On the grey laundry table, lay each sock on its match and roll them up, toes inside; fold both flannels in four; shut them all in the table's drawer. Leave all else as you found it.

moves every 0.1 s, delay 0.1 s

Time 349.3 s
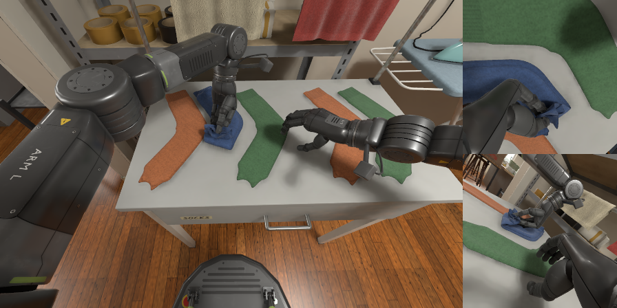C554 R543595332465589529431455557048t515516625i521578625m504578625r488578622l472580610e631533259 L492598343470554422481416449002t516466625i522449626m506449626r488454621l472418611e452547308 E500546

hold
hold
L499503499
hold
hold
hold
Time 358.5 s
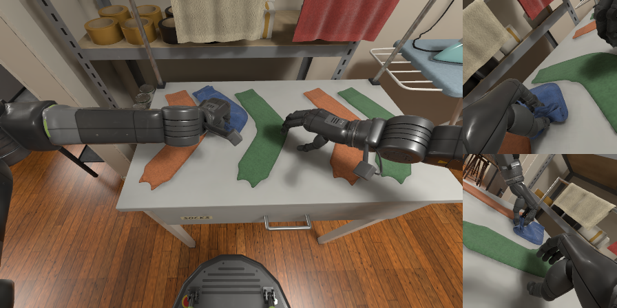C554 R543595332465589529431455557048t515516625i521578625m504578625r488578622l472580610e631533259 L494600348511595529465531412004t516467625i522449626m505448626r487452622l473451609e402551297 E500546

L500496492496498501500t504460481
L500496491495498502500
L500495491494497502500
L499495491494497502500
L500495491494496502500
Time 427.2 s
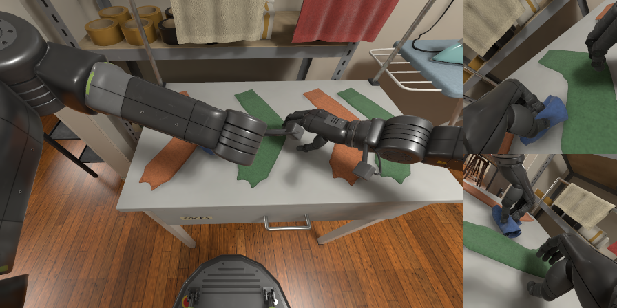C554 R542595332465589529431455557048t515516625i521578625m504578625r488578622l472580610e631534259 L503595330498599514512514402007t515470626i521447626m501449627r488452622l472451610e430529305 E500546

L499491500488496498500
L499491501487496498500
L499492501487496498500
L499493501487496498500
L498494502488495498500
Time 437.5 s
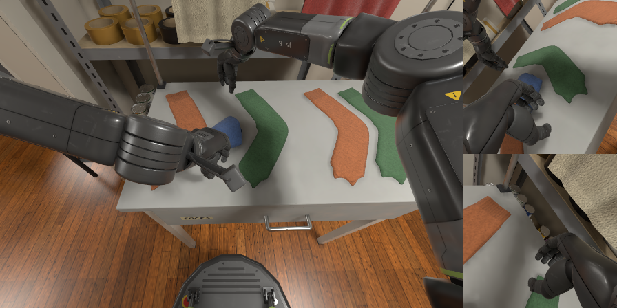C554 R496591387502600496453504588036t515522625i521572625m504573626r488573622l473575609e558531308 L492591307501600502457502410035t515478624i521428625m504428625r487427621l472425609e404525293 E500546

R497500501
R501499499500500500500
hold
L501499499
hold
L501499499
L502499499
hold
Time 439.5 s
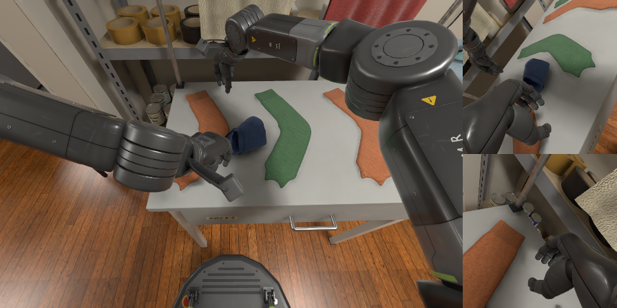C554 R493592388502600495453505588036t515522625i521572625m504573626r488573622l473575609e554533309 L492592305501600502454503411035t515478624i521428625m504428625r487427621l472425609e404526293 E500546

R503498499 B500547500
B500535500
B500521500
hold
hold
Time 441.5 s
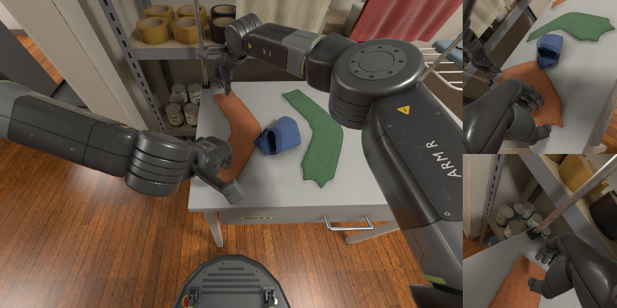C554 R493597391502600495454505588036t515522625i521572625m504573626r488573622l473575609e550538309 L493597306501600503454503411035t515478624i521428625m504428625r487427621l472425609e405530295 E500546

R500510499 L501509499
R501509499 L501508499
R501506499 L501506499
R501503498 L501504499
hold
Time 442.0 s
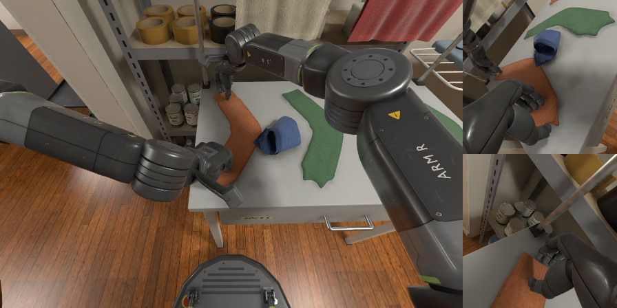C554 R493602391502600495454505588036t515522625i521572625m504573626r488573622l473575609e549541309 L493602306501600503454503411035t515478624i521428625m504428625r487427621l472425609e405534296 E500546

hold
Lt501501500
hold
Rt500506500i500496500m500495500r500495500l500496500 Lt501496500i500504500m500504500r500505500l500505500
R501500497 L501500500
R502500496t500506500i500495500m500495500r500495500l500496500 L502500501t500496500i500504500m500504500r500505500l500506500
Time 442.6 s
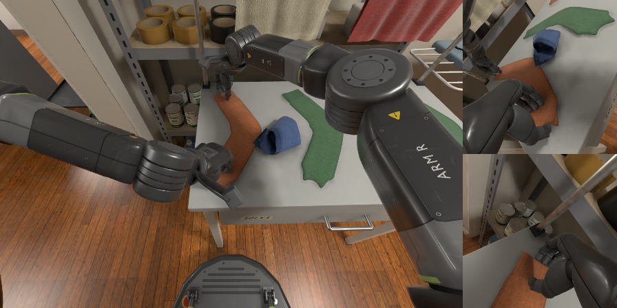C554 R493602391502600496454505588031t515524625i521570625m504570625r488570622l473573609e549541309 L493602306501600503454503411032t515477624i521430625m504430625r487430621l472428609e405534296 E500546

R503500496t500505500i500495500m500495500r500495500l500495500 L502500502t500496500i500504500m500504500r500505500l500505500
R503500496t500505500i500495500m500495500r500495500l500495500 L502500502i500504500m500504500r500505500l500505500
R503500496t500505500i500495500m500495500r500495500l500495500 L502500503t500496500i500504500m500504500r500505500l500505500
R503500496t500505500i500495500m500495500r500495500l500495500 L502500503t500496500i500504500m500504500r500505500l500505500
R503500496t500505500i500495500m500494500r500495500l500494500 L502500502t500496500i500504500m500504500r500505500l500505500
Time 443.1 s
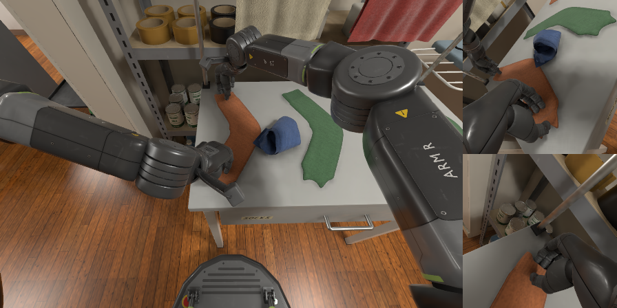C554 R493602390502600495454505588016t515532625i521563625m504562626r488562622l472565609e551540310 L494602308501600503454503411021t515472624i521436625m504436625r487438622l472436609e405534297 E500546

R502500496t499505500i500495500m500494500r500495500l500494500 L502500502t500496500i500504500m500504500r500505500l500505500
R502500496t500506500i500495500m500494500r500495500l500494500 L502500502t500496500i500504500m500504500r500505500l500505500
R502500496t500506500i500495500m500494500r500495500l500494500 L502500502t500495500i500504500m500504500r500505500l501505500e501498501
R503500496t500507500i500494500m500494500r500495500l500494500 L502500502t500495500i500504500m500504500r500505500l501505500e501498501
R503500496t500508499i500494499m500494499r500495500l500494500 L502500502t500495500i500504500m500504500r500505500l500505500e501499501
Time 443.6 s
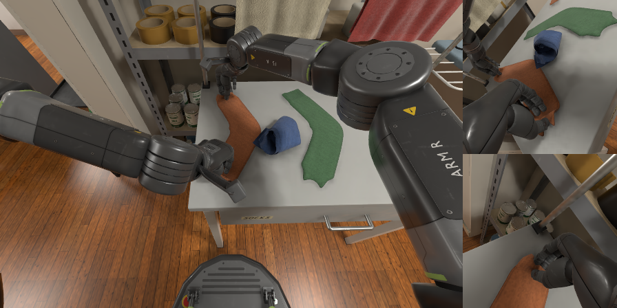C554 R494602388502600495454505588002t515538625i521556626m504553626r488554622l472556610e553539309 L494602309502600503454503411009t515466624i521442625m504443625r487446622l472444609e406534297 E500546

R503500496t500508499i500493499m500494499r500495500l501494500 L502500502t500495500i500504500m500504500r500505500l500505500e501501501
Rt500504499i500493499r500495500 Lt500495500i500504500m500504500r500505500l500505500
Rt500510497m501496498 L501500500t500495500i500504500m500504500
Rt502525491i499486495m502492496 Lt500494500i500505500m500504500
Rt504538482i498481491m502489494 Lt500493499i500505499m500505500
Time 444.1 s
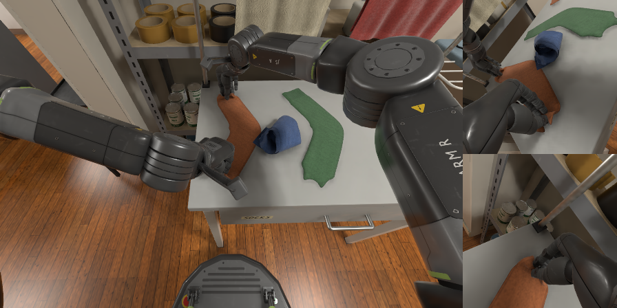C554 R494601387502600495454505588000t515539626i522553626m504550626r488547622l473549610e555538309 L495602309502600503454503411000t515462625i521447626m504448625r487453622l472451609e406533297 E500546

Rt504541479i497479490m501488493 Lt500492499i500506498m500505500
Lt501489497i499507498m500502499
Lt503475490i498513495m500505497
Rt504539480 Lt505463481i498519491m501509494
Lt506461479i498522489m501510494
R501500499 L500500499
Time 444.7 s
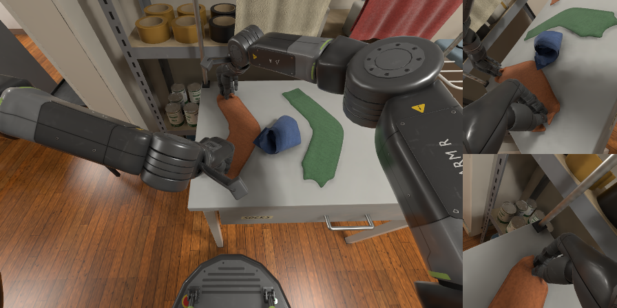C554 R494601387502600495454505588000t516542626i522553627m507551627r488547622l473549610e555538309 L495602309501600503454504411000t514459625i520448626m504450625r487453622l472451609e407533297 E500546

R501497498502500501500 L500497500498500501500t506463480
R501494497504500502500 L500494500497500502500i498521490
R502491497505500502500 L501491500496500502500t507471483
R501489496505500503500 L502490499496500502500
R502489497505500503500 L501489500496500502500
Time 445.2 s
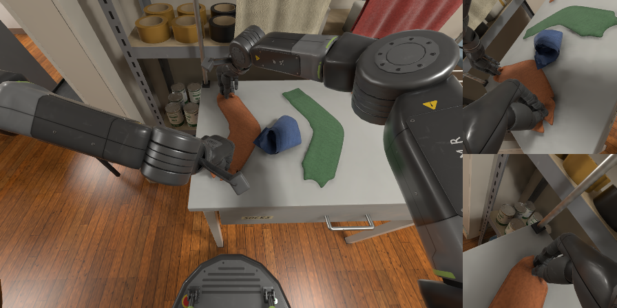C554 R494600387500600499453501588000t516542626i522554627m507551627r488547622l473549610e558535309 L495600309500600500454500411000t512451623i521452625m502450625r487453622l472451609e407531296 E500546

R501490496505500503500 L501490500495500503500e503486498
R501489497506500503500e510493498 L501489500495500503500e503487498
R501489496506500503500 L501490500495500503500e505490499
R501491496505500502500 L501491499496500502500e501493499
R501490497505500502500 L501490500496500502500e502493499
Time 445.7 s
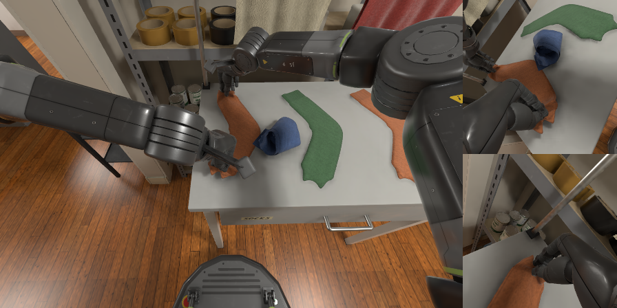C554 R495596387495600508454491588000t516542626i522554627m507551627r488547622l473549610e564531308 L495596310495600492454491412000t512451622i521452625m502450625r487453622l472451609e408527296 E500546

L501492499
hold
R501499499
L500499500
hold
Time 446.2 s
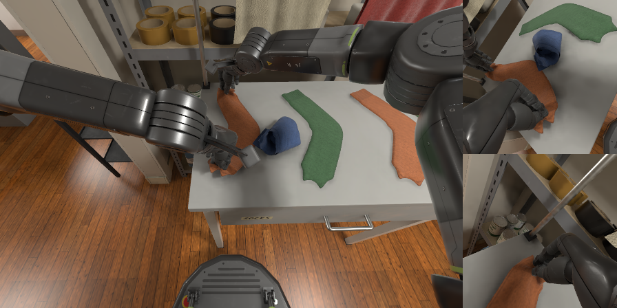C554 R495594386494599512454486588000t516542626i522554627m507551627r488547622l473549610e566529307 L495594310494599488454486412000t512451622i521452625m502450625r487453622l472451609e409525296 E500546

hold
R500498499
R501493498501500501500 L500494498
R501488497502500501500 L500489497499500501500
R501483496503500502500 L501483496
R500481495503500502500 L501480496
R501478495504500502500 L501478496
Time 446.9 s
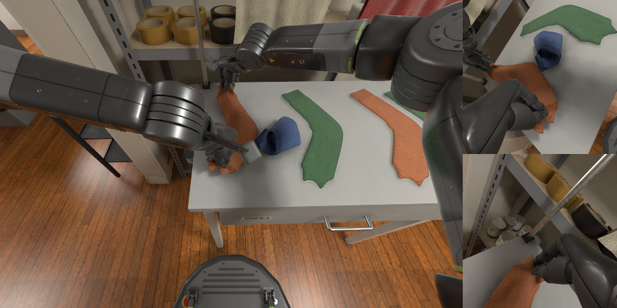C554 R495590386492599514454484587000t516542626i522554627m507551627r488547622l473549610e567527307 L495591309493599487454486412000t512451622i521452625m502450625r487453622l472451609e409523295 E500546

R501476495504500502500 L500476496
R501475494504500502500 L500475495499500500500
R501474494504500502500 L501473495e500486493
R500473494504500502500 L501473495499500501500e500484493
R501473495504500502500 L501473495499500501500t507472484e501485493
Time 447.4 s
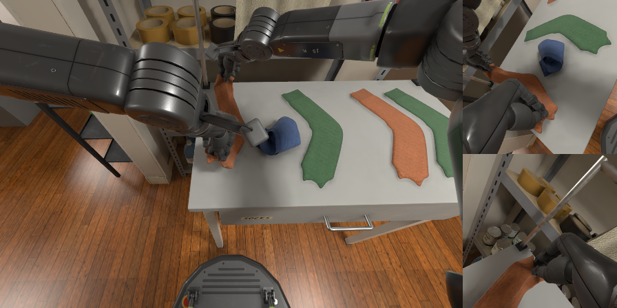C554 R495579384489597521455477586000t516542626i522554627m507551627r488547622l473549610e571520304 L495579308493599486454485412000t512451622i521453624m502449625r487453622l472451609e408517292 E500546

R501473495504500502500 L501474495e501488494
R501476494504500502500 L501476495e500490494
R500476495504500502500 L500477496
R500479496504500502500 L500479496
R500481496503500502500 L500481496499500501500t504498499i500501499m502503499r500496500l500496500
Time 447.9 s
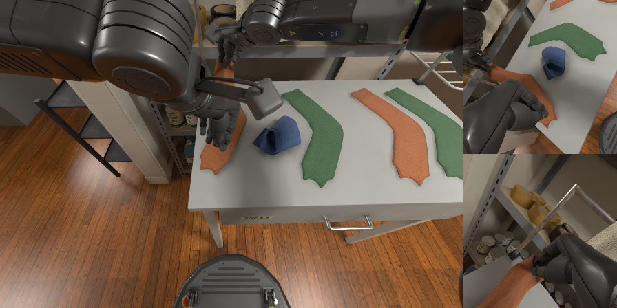C554 R495567382486595527456470584000t516542626i522554627m507551627r488547622l473549610e574514301 L495567305492599486454484413000t512449622i521454624m502449625r487453622l472451609e408510289 E500546

R501485496503500502500e502492496 L500484496
R501490497 L501490497t504494497i499504498m502504498
Lt505487494i499508497m501506497
Lt503491496i500505498m500505498
Lt502499499i501501500m500503499
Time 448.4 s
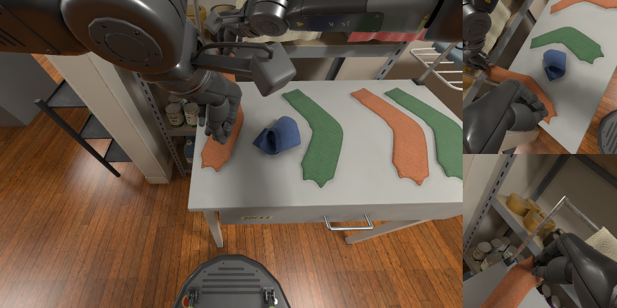C554 R495561381484594531457465583000t516542626i522554627m507551627r488547622l473549610e576511299 L495561304492598485454483413000t512450622i521453624m504448626r487449622l472447609e408508288 E500546

Lt501505501i501497501m500501500
hold
Lt500504500
L500499499t500503500
L499500501t500504500i501497501m500499500r500499500l500499500
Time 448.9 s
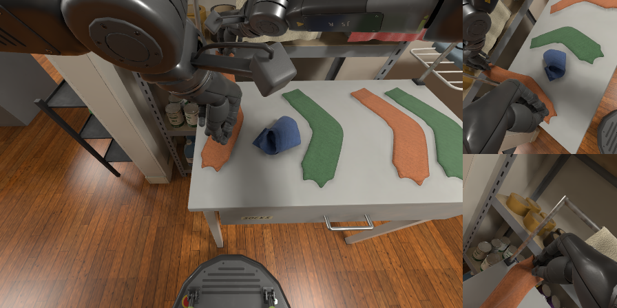C554 R495561381484594530457465583000t516542626i522554627m507551627r488547622l473549610e576511299 L495561304492598485454482413000t513452621i523452625m503449626r487449622l472447609e408508288 E500546

L498503505501499499500t499513502i503489503m499490501r500491501l498491502
L497507510502498499500t499528503i503474505m497476503r500477501l498481502
L496511513502497499500t499533502i502471502m499476502r500474500l501478500
L496513515502497499500t501523500i499480499m501480499r501484499l501483499
L495515516503497499500i498488498m500491499l501490499
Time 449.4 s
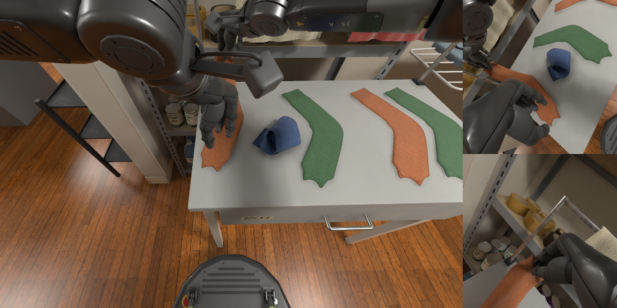C554 R495561381484594530457465583000t516542626i522554627m507551627r488547622l473549610e576511299 L494565309493599486457485411041t512481624i526425629m501426628r487425622l471426611e407510288 E500546

L495516517504496499500i497496498m501495498r500496499l501493499
L494518517504496499500t501501501m501499499
L495519516504496498500t501500501
L495521515503496499500m501500500r500499500e497509503
L496521514504495499500t501499500
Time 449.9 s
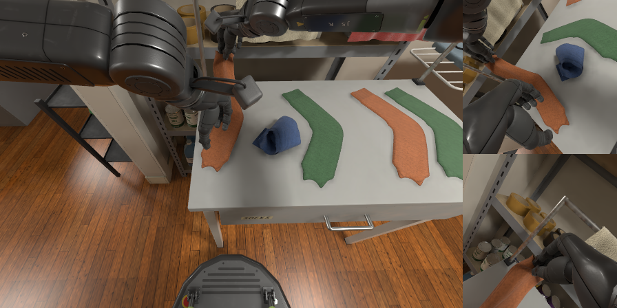C554 R495561381484594530457465583000t516542626i522554627m507551627r488547622l473549610e576511299 L491574317496600491462490408054t513488624i522419626m503419626r487420621l473417609e405516290 E500546

L496522513504495499500i499500499
L497523511504495498500t501499500i499501499m501501499
L497523509504495498500
L497523507504495498500
L498522504504496499500
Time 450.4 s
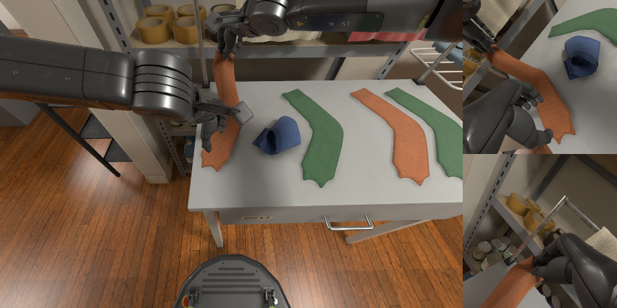C554 R495561381484594530457465583000t516542626i522554627m507551627r488547622l473549610e576511299 L490585323499600497469497405052t514487624i521420625m504420625r488419621l473417609e404521292 E500546

L499522502503496499500
L500522500503497499500
L500521499e504511505
L500519499
L500518499
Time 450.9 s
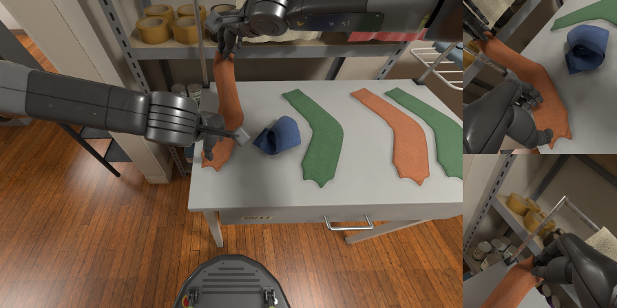C554 R495561381484594530457465583000t516542626i522554627m507551627r488547622l473549610e576511299 L489596325501600501474501403052t514487624i521420625m504420625r488419621l473417609e405528295 E500546

L500517499
L500513499
L501507499
L501502499
hold
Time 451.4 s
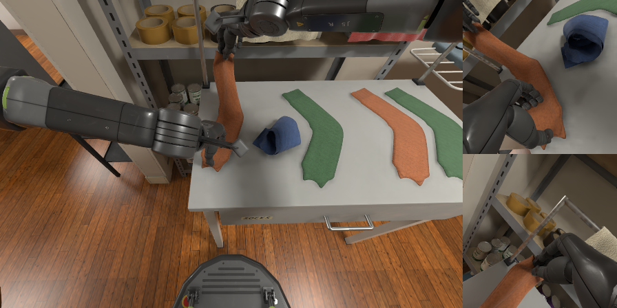C554 R495561381484594530457465583000t516542626i522554627m507551627r488547622l473549610e576511299 L489602325501600501474501403052t514487624i521420625m504420625r488419621l473417609e406532296 E500546

hold
L500499500t501496500i500504500m500503500r500504500l500503500
Lt501495500i500505500m500504500r500505500l500504500
L501499501m500504500r500505500l500504500
Lt500496500i500505500m500504500r500505500l500504500
L501499501t500497500m500504500r500505500l500504500
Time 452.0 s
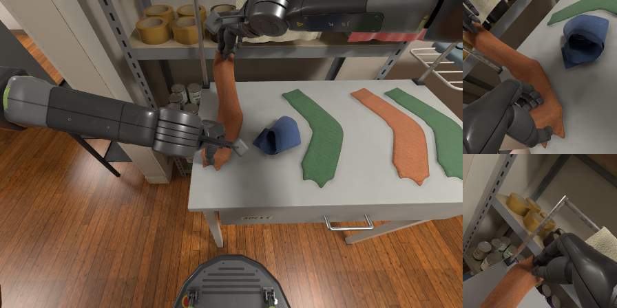C554 R495561381484594530457465583000t516542626i522554627m507551627r488547622l473549610e576511299 L489602325501600501474501403043t515482624i521425625m504424625r488425621l473421609e406532296 E500546

Lt500497500i500504500m500504500r500505500l500504500
L500499501t500497500i500504500m500504500r500505500l500504500
Lt500497500i500504500m500504500r500505500l500505500
L501500501t500496500i500504500m500504500r500504500l500505500
L501500501i500504500m500504500r500504500l500505500
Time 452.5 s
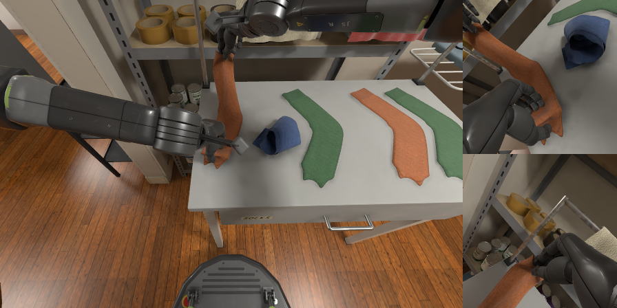C554 R495561381484594530457465583000t516542626i522554627m507551627r488547622l473549610e576511299 L489602326501600501474501403032t515478624i521431625m504431625r488433621l472429609e406532296 E500546

L501499501t500496500i500504500m500504500r500504500l500505500
Lt500496500i500504500m500504500r500504500l500505500
L501499500t500496500i500505500m500504500r500504500l500505500
L501500501t500496500i500505500m500504500r500505500l500505500
Lt500496500i500505500m500504500r500505500l500505500
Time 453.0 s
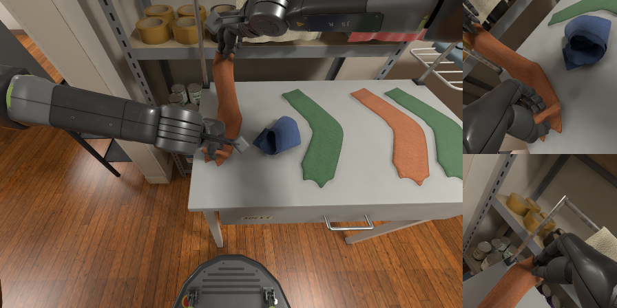C554 R495561381484594530457465583000t516542626i522554627m507551627r488547622l473549610e576511299 L490602327501600501474501403020t515473624i521438625m504437625r488439621l472437609e406532297 E500546

Lt500496500i500505500m500504500r500505500l500506500
L501499500t500496500i500505500m500504500r500505500l500506500
Lt500496500i500505500m500504500r500505500l500506500
L501499501t500496500i500505500m500504500r500505500l501506500
Lt500496500i500505500m500504500r500505500l501506500
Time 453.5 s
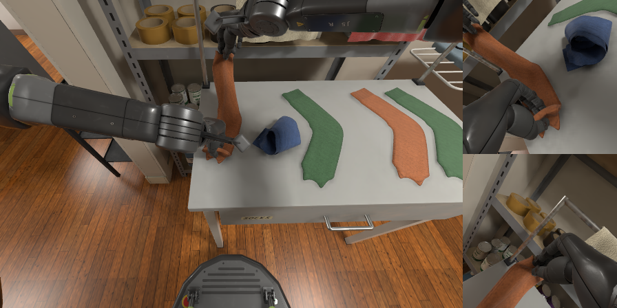C554 R495561381484594530457465583000t516542626i522554627m507551627r488547622l473549610e576511299 L490602327501600501474501403007t515467624i521445626m504443625r488447622l472446609e407532297 E500546

L500500500t500495500i500506499m500504500r500505500
Lt500495500i500506499m500504500
Lt500494500m500504501
Lm500504500
L500500500t500498499i499503499m500505500
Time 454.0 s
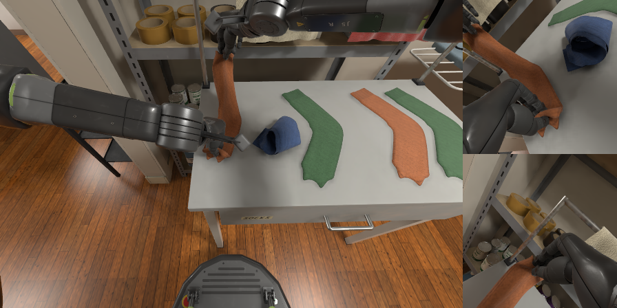C554 R495561381484594531457465583000t516542626i522554627m507551627r488547622l473549610e576511299 L490602328501600501474501403000t515464626i522449626m504449626r488453622l473451609e407532297 E500546

Lt501483494i498510496m500504498
Lt503470488i497517493m500507496
Lt505460480i497522489m501509494
Li496521490
L501497497
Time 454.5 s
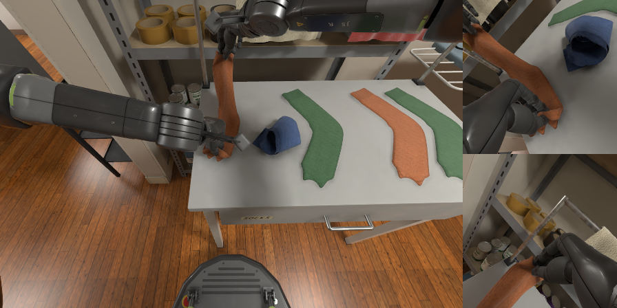C554 R495561381484594530457465583000t516542626i522554627m507551627r488547622l473549610e576511299 L490602328501600501474501403000t515461625i524450626m506450626r488453622l473451609e407532297 E500546

L501492495500501500500t505463481
L502486493500502500500i496522489
L502482493500503501500e498486496
L503481491499504501500
L504479491499504500500
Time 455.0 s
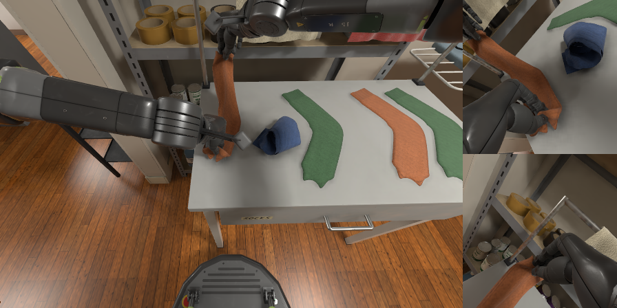C554 R495562381484594530457465583000t516542626i522554627m507551627r488547622l473549610e576511299 L490598326500600501471501404000t515461625i523449626m507449626r488453622l473451609e406530296 E500546

L504478490499504500500
L504475491499504500500
L504474490499504501500
L504474490499504501500
L505474489499504501500e501483494
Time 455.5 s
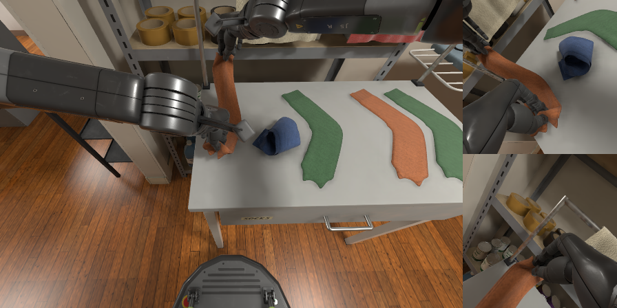C554 R495562381484594530457465583000t516542626i522554627m507551627r488547622l473549610e576511299 L492587321499600499465499406000t515461625i523449626m507449626r488453622l473451609e406524294 E500546

L505474490498504500500e501483493
L506474490498504500500
L506473491499504500500
L505475491499504501500
L505476492499503501500
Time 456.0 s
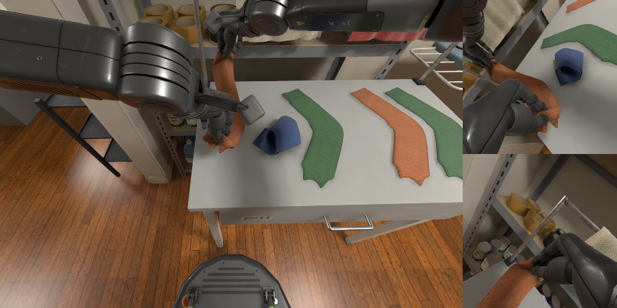C554 R495561381484594530457465583000t516542626i522554627m507551627r488547622l473549610e576511299 L495574317499600497459497409000t515461625i523449626m507449626r488453622l473451609e406515291 E500546

L505478493499503501500
L505479493499503500500
L504482494499503500500
L504484495499503500500
L503488496
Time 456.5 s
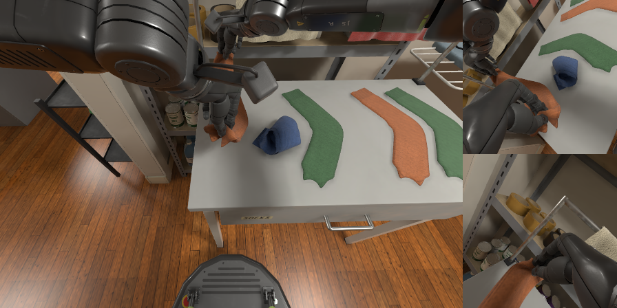C554 R495561381484594530457465583000t516542626i522554627m507551627r488547622l473549610e576511299 L497565314498600496454495411000t515461625i523449626m507449626r488453622l473451609e407511289 E500546

hold
hold
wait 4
B500496500
B500489500
B500480500
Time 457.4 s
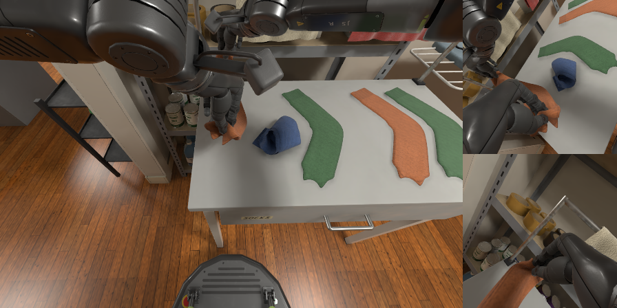C554 R495561381484594530457465583000t516542626i522554627m507551627r488547622l473549610e576511299 L497563313498600495453495412000t515461625i523449626m507449626r488453622l473451609e408510288 E500546

B501472500
B501464500
B501456500
B500451501
B501445501
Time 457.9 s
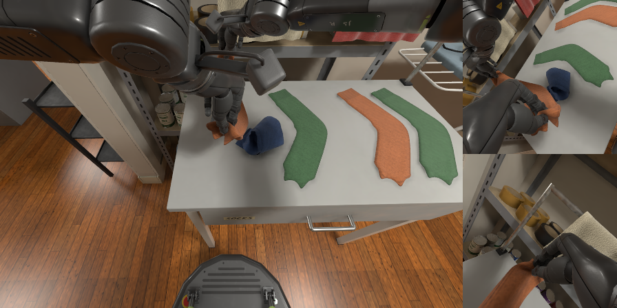C554 R496561381484594530457465583000t516542626i522554627m507551627r488547622l473549610e577511299 L498563313498600495453495412000t515461625i523449626m507449626r488453622l473451609e408510289 E500546

B501439500
B501435500
B501431500
B501428500
B501427500
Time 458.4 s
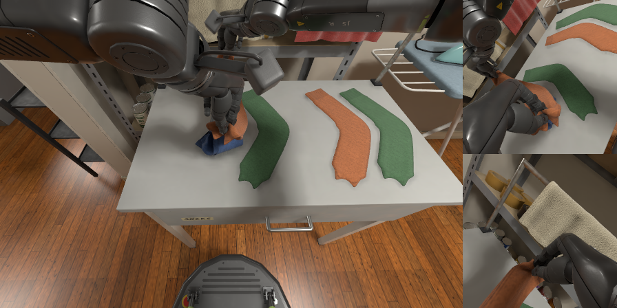C554 R495561381484594530457465583000t516542626i522554627m507551627r488547622l473549610e576511299 L498563313498600495453495412000t515461625i523449626m507449626r488453622l473451609e408510289 E500546

B501425500
B501425501
B501426500
B501428500
B501430500
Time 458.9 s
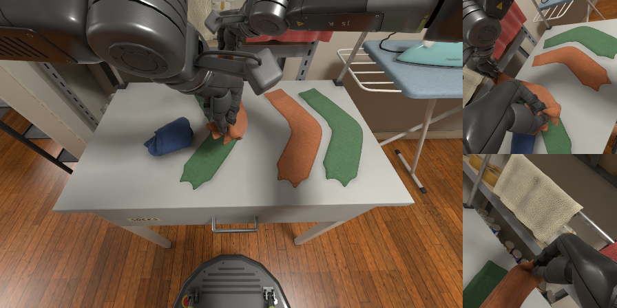C554 R495561381484594530457465583000t516542626i522554627m507551627r488547622l473549610e575511299 L497563313498600495453495412000t515461625i523449626m507449626r488453622l473451609e407510288 E500546

B501434501
B501437501
B501443500
B501448500
B501454500
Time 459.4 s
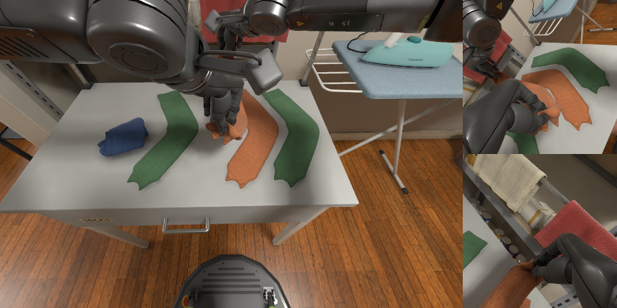C554 R495561381483594530457465583000t516542626i522554627m507551627r488547622l473549610e575511299 L497563313498600495453494412000t515461625i523449626m507449626r488453622l473451609e407510288 E500546

B501461500
B500469500
B500477500
B500485500
B500493500
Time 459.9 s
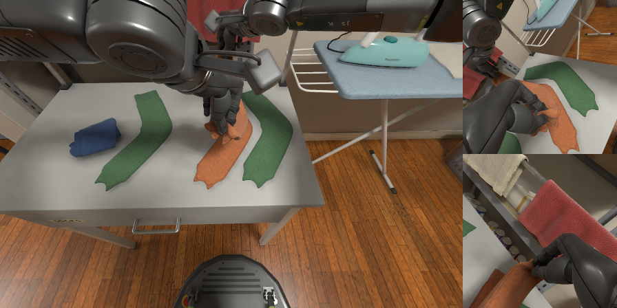C554 R495561381483594530457465583000t516542626i522554627m507551627r488547622l473549610e575511299 L497563313497600495453494412000t515461625i523449626m507449626r488453622l473451609e406510288 E500546

hold
hold
hold
hold
hold
